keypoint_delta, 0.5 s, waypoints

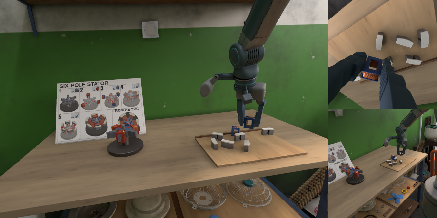R 284 228 602, 15 96 23, -82 -1 58, 32. Base. Camera 344, -1 27 96, 100 5 0

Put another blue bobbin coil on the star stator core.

R380486491430499540475499480 B500500500
